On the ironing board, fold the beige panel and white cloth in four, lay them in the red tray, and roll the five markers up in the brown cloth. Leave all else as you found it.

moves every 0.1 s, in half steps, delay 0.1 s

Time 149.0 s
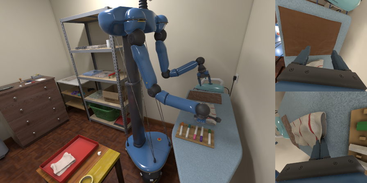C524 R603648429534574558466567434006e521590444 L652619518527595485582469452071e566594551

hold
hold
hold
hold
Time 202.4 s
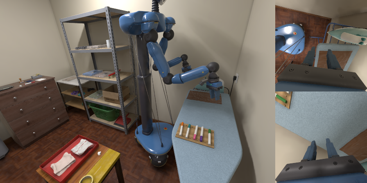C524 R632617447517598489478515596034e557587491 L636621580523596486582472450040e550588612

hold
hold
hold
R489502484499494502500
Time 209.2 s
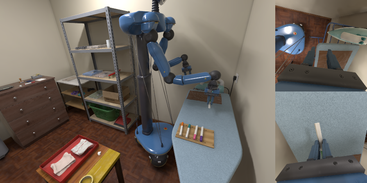C524 R633635462500600500413500550013e560586493 L636621580523596486582473450040e550588612

R537500575
R537500575
R538500573
R538498573
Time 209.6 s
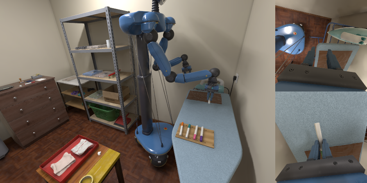C524 R642635480500600500413500550013e566585500 L636621580524596486582472450040e550588612

R539498571
R537500570
R537500570
R536504572
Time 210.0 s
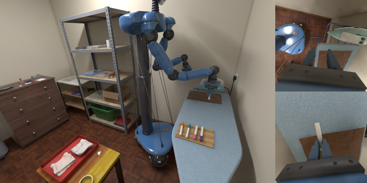C524 R651635496500600500413500550013e572582505 L636621580523596486582472450040e550588612

R541514576
R539526576
R532538562
R523546543
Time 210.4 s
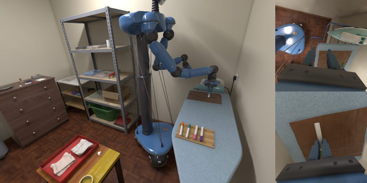C524 R659641512499600500413499550013e579577510 L636621580524596486582472450040e550588612

R512546523
R505538509
R502522501
hold
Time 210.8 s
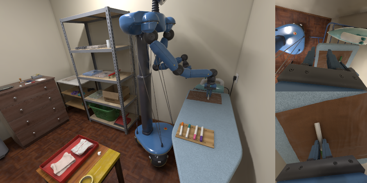C524 R661649515500600500413500550013e582575512 L636621580523596486582472450040e550588612

R498500499
hold
hold
hold
R500498500500500500510
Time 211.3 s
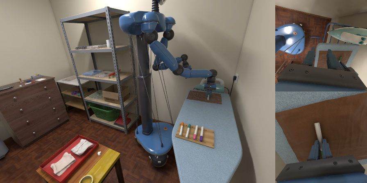C524 R661649515500600501413500550013e582575512 L636621580523596486582472450040e550588612

R500498500500500500508
hold
hold
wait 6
R500478500500500500495
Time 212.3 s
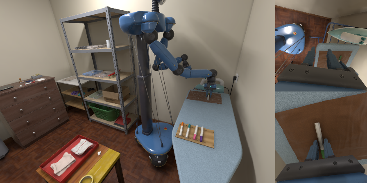C524 R661649515500600500413500550021e582575512 L636621580523596486582472450040e550588612

R498456499
R495448491
R487452479500500500510
R472462453500502500509
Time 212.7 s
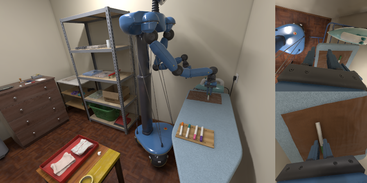C524 R660640513500600500413500550016e579577511 L636621580523596486582472450040e550588612

R456474429499502502511
R450484420
R450492420
R453498423
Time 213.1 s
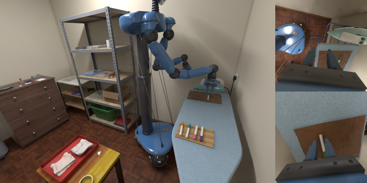C524 R651635498500600500414500551026e570583505 L636621580523596486582472450040e550588612

R455500428
R456500429
R456500429
R456500429
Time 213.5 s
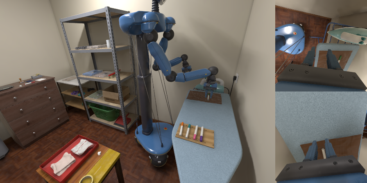C524 R641635482500600500414500551027e563586500 L636621580523596486582472450040e550588612

R455500428
R455500426
R453500427498498499500
R455500428
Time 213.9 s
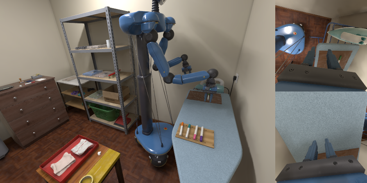C524 R632635468500600500414500551027e559588497 L636621580523596486582472450040e550588612

R455498428
R455500428
R455500426
R455500426
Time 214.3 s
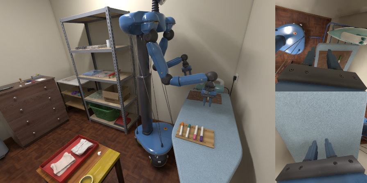C524 R622635452501600500413500550027e554588493 L636621580523596486582472450040e550588612

R455498428
R455498428
R456500429
R456500429
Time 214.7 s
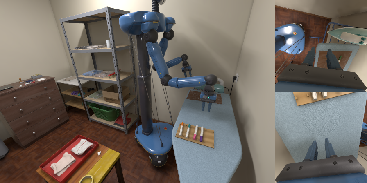C524 R611635434500600500413500550027e552588486 L636621580523596486582472450040e550588612

R456498429
R456498429
R456500429
R456504431
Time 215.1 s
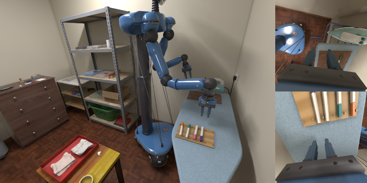C524 R603635420500600500413500550027e551586480 L636621580523596486582472450040e550588612

R458510432
R459518432
R460526435
R467526449
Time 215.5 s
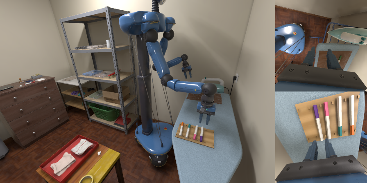C524 R592638403500600500413500550027e550582469 L636621580523596486582472450040e550588612

R478516465
R490508483
hold
hold
